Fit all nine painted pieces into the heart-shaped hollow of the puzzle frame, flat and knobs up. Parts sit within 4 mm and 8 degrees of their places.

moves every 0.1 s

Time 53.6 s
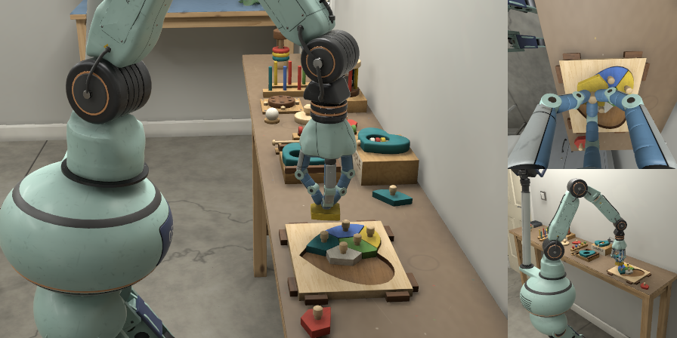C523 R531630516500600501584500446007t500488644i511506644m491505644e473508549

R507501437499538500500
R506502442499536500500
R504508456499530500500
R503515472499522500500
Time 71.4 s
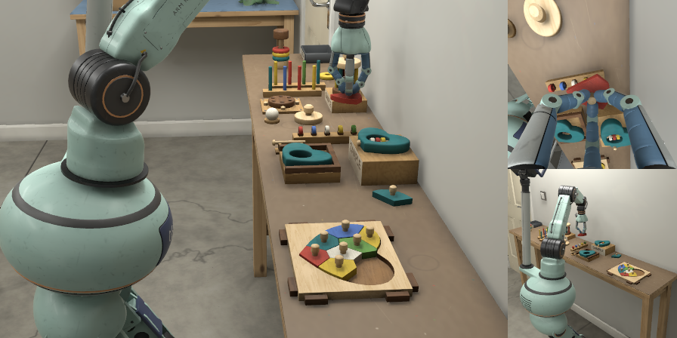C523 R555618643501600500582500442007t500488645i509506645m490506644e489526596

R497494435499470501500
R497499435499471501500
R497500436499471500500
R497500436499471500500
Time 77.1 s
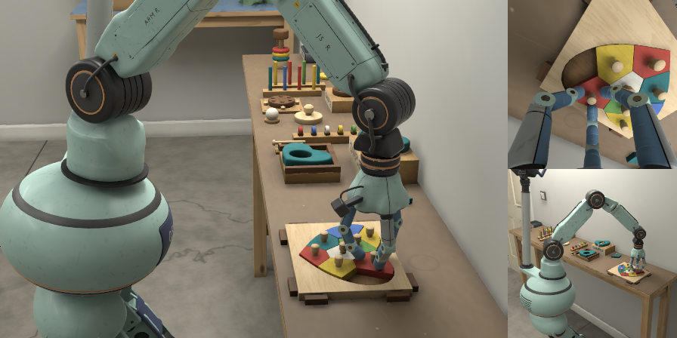C523 R548643495500600500479500598028t500478646i519511646m481511647e491525533

R500490501
R501480504500501500500t500501500m502499499
R505471517500502500500m501500500
R509468531500503500500
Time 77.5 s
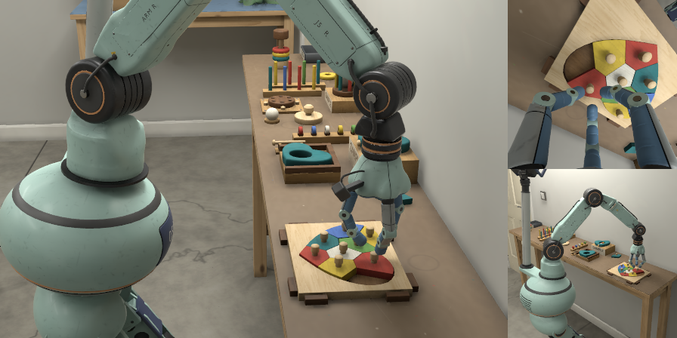C523 R549636498500600500481500598027t500478646i519511646m482510646e489521536

R513478547500504500500
R517491559501505500500
R519499565501506500500
R519500565500506500500
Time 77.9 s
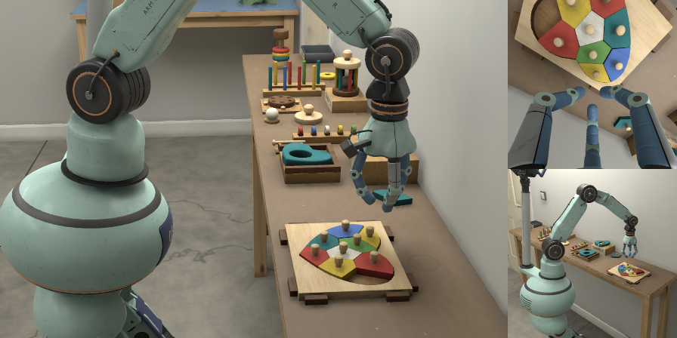C523 R556630522500600500488500599027t500479646i519511646m482511647e488517547

R519501566500506500500
R519500565501506500500
R518500561501505500500
R517500555501505500500
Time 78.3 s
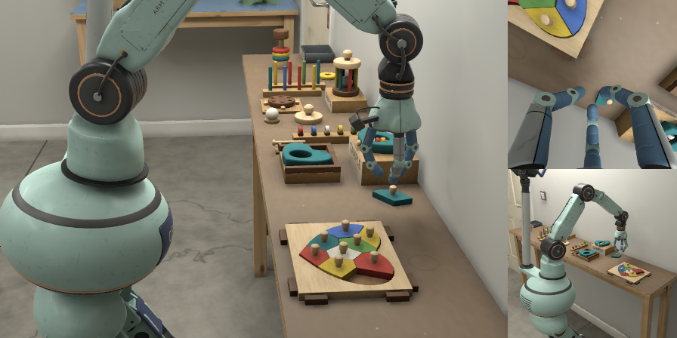C523 R564630550500600499496501600027t500479646i519511646m482511647e491519558

R511500539501504500500
R506500521
R503500508
hold
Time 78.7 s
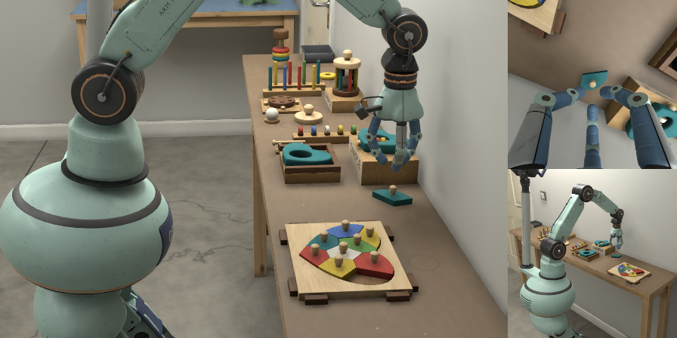C523 R567630561500600499500501600027t500479646i519511646m482511647e493520562

hold
hold
hold
R500509500
R500517500
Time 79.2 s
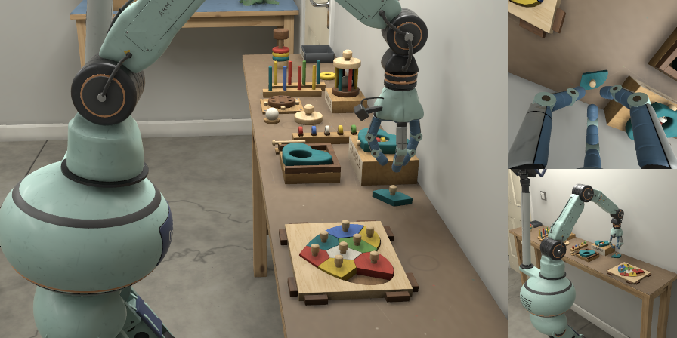C523 R567631561500600500500500600027t500479646i519511646m482511647e494521562

R500523500500501500500
R501525500
R500522500t500506498i493496497m508495496
R500517500t500504500i497498500m504497500
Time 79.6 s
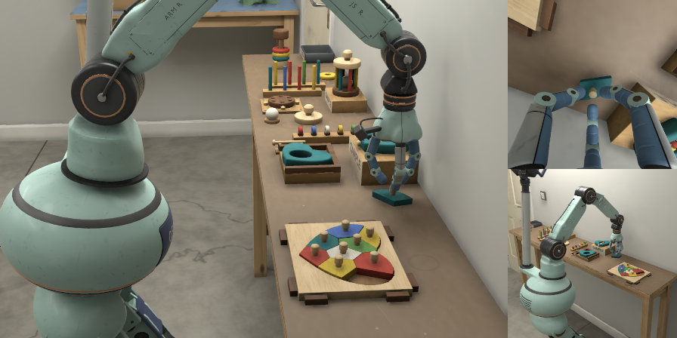C523 R567641562500600500501500600023t500480646i517510646m483510646e498525562

R500511500t500504501i498498501m503498501
R500506500t500502501i499499502m501500502
Rt500502499i497498499m503498499
Rt500511495i486492493m515491492
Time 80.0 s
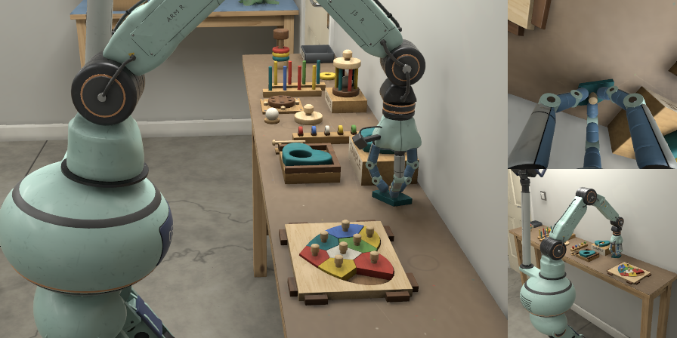C523 R568644562500600500501500600015t500485646i514508646m487508647e499526562

Rt500503499i496498498m505497498
Rt500510496i488493494m512493493
Rt500519489i477487484m523487483
Rt500523485i472484477m528484476
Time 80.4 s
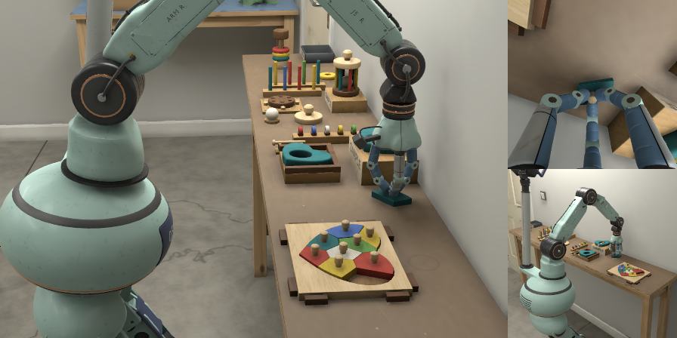C523 R568644562500600500501500600008t500488645i511506645m490506645e499526562

Ri473485478m527484477
Rt500522486
hold
hold
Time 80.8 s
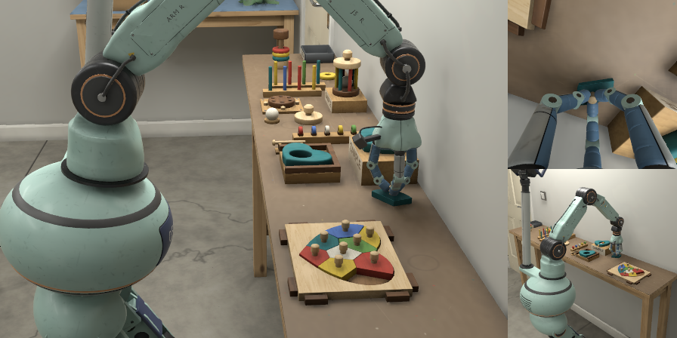C523 R568644562500600500501500600007t500488645i510506644m491506645e499526562

R500491500
R499480499500501500500
R497470494500509500500
R495466486500518500500
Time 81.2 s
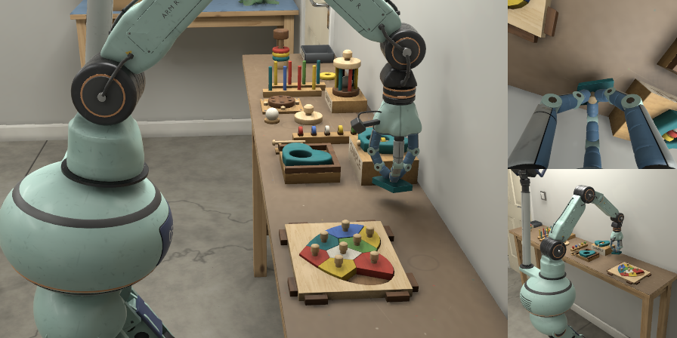C523 R567635560500600500510500600007t500488645i510506644m491506645e496522562

R492477474500529500500
R488492463501538501500
R487499457501541501500
R487500454500542500500
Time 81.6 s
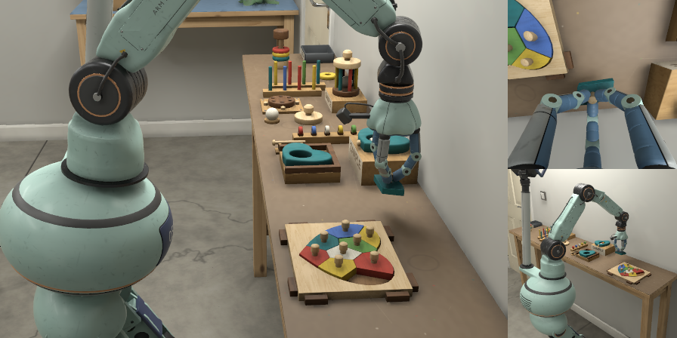C523 R562630544500600501561499579007t500488645i510506644m491506645e491518556

R486500454499542500500
R485500455500542501500
R486500455500542501500
R486500454500542500500
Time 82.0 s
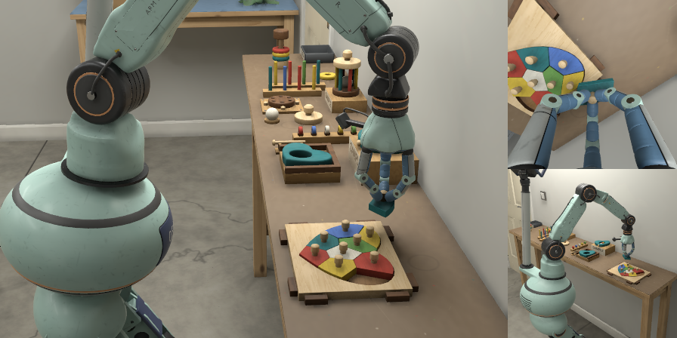C523 R555630524500600501596500527007t500488645i510506644m491506645e488517549

R486500455499542500500
R486500455499542501500
R486500455500542501500
R486500455500542500500
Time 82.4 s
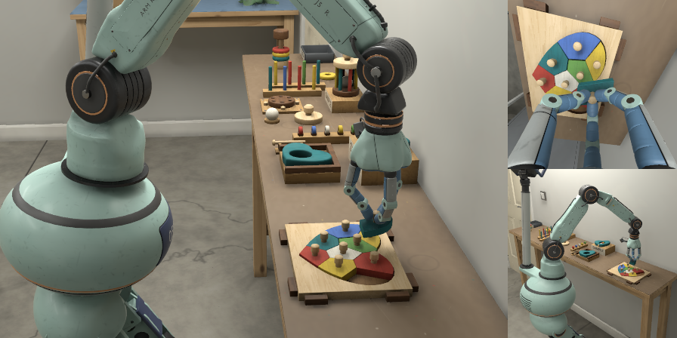C523 R549630504500600501594500465007t500488645i510506644m491506645e487518541

R487500455499541500500
R487501456499541500500
R489508465500537500500
R492514475500530500500
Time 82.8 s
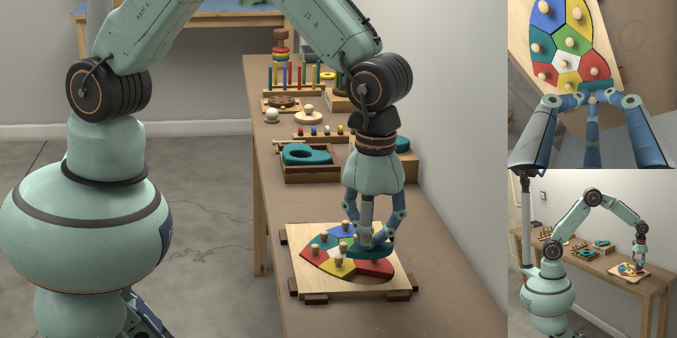C523 R544633487500600501560500420007t500488645i510506644m491506645e486521532

R496518486499518500500
R499518495499507500500
R500512500
R500504500500500500500
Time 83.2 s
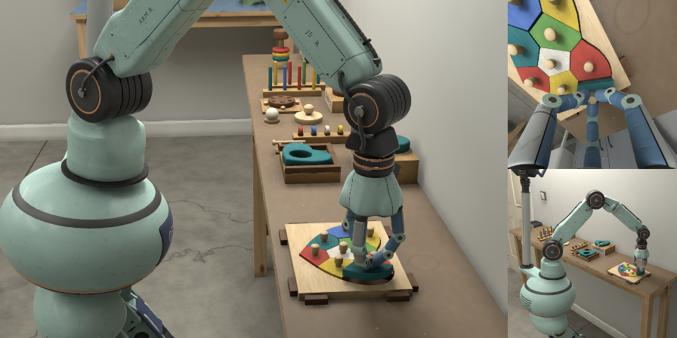C523 R543639485500600500550500413007t500488645i510506644m491506645e488524529

Ri474484479m526484479
hold
hold
R500501500
R500503499
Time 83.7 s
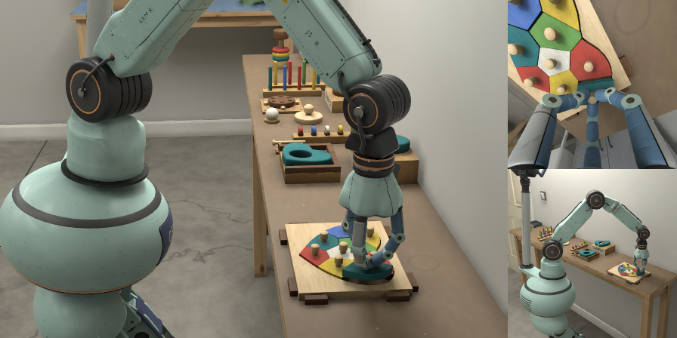C523 R543639484500600500550500414007t500488645i510506645m491506645e488524529

R500504499
R500504500
R501503501
R501502502
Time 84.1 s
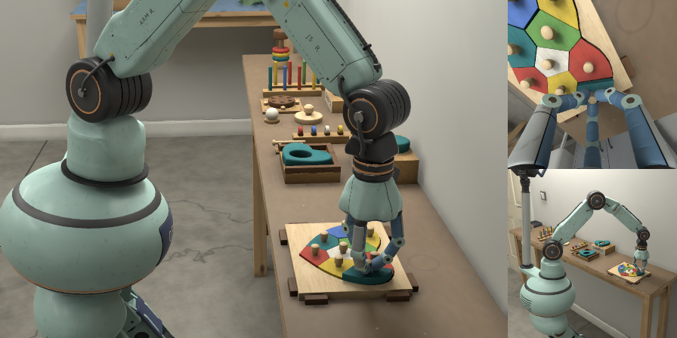C523 R543641484500600500550500414007t500488645i510506645m491506645e489525528

R501501502
R500501501
R500503500
R500504500
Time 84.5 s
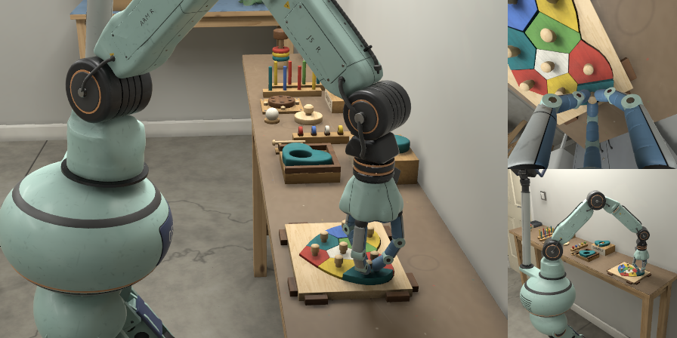C523 R543641485500600500550500414007t500488645i510506645m491506645e489525528

R500505500
R500504500
R500503500
hold
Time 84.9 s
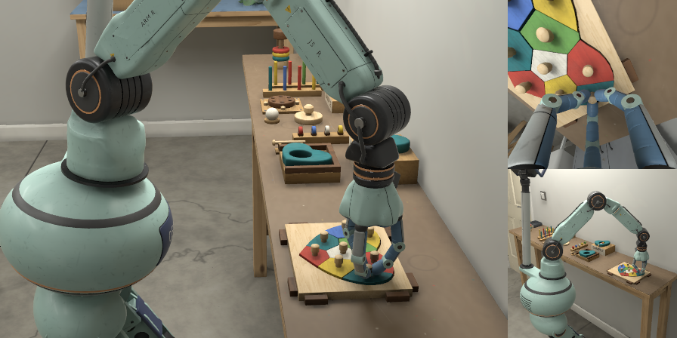C523 R543643485500600500550500414007t500488645i511506645m491506645e490526528

hold
Rt500517490i479487485m520487485
Rt500506497i492495496m507495496
Rt500499500i501500500m499500500
Rt500497500i503501500m498502500
Rt500495500i504502500m496502500
Rt500493501i506504501m493504501
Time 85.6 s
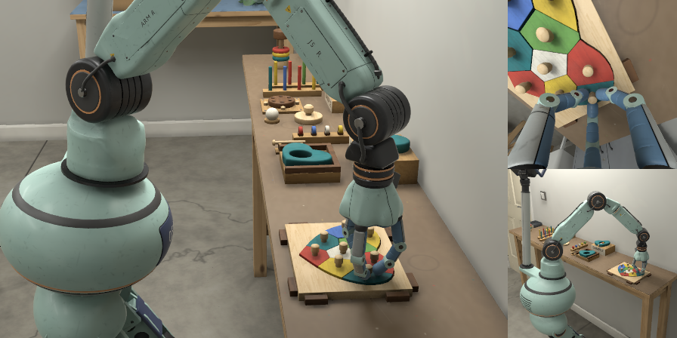C523 R543643485500600500550500414014t500485645i514507645m488507645e490526528

Rm493504501
hold
Rt500498501
hold
hold
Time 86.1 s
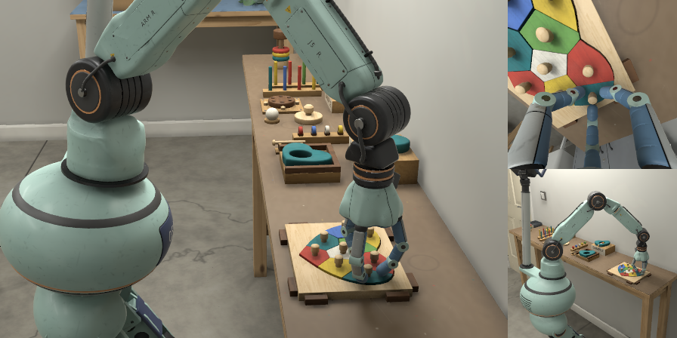C523 R543643485500600500550500414027t500478647i518511646m481511646e490526528

R500493500
R500484500
R499473501
R497463503
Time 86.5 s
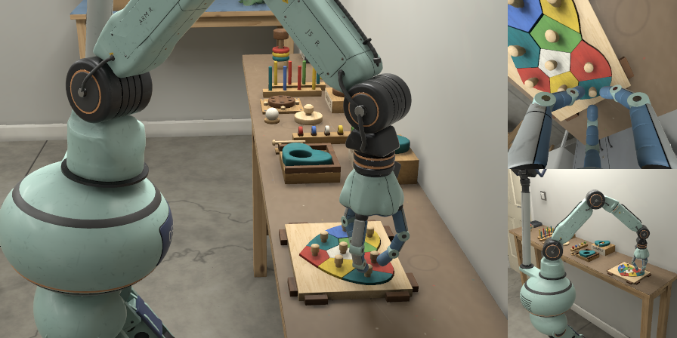C523 R543637485500600500550500414027t500478647i518511646m481511646e487523530

R491457507
R485456511
R481463514
R481471514
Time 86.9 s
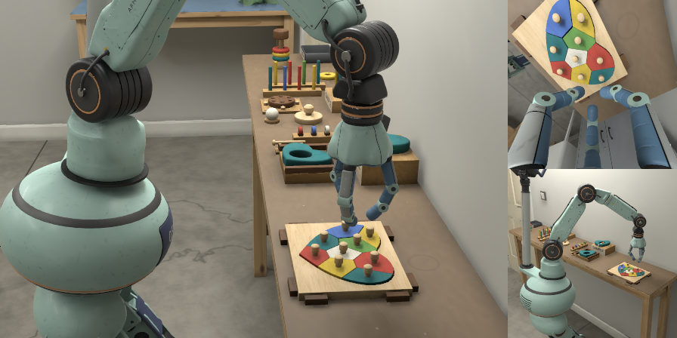C523 R538619489500600500550499413027t500478647i518511646m481511646e478513537

R486482510
R492491506
hold
hold
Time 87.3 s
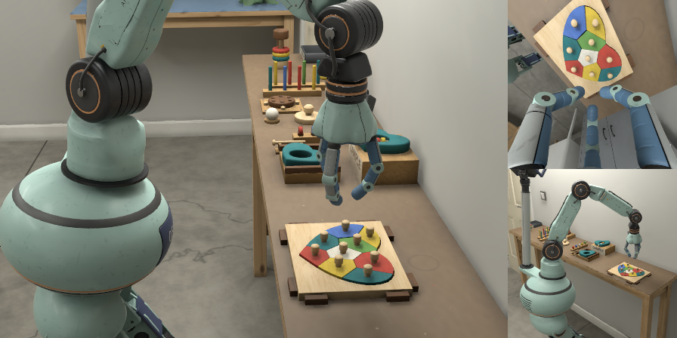C523 R533613493500600500550500413027t500478647i518511646m481511646e473510541

hold
hold
hold
hold
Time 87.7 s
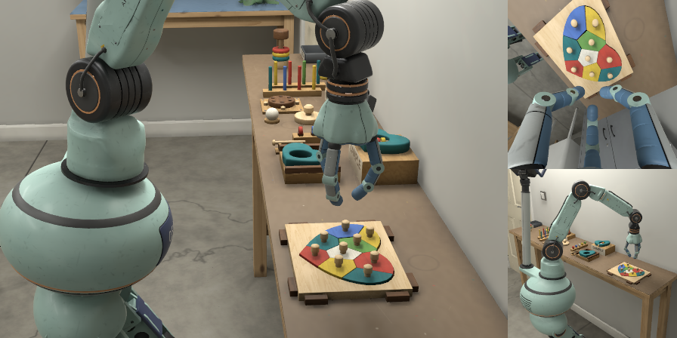C523 R533613492500600500550500413027t500478647i518511646m481511646e473510541

hold
hold
hold
hold
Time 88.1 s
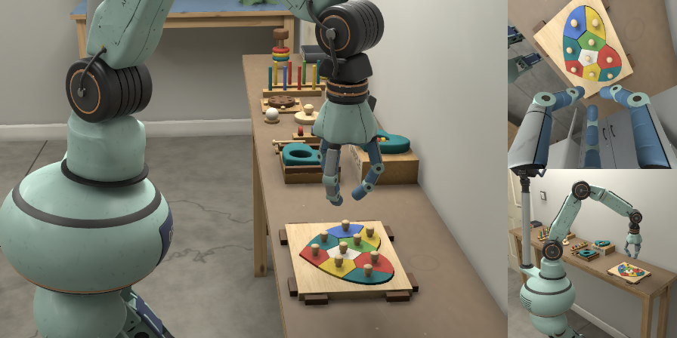C523 R533613492500600500550500414027t500478647i518511646m481511646e473510541

done
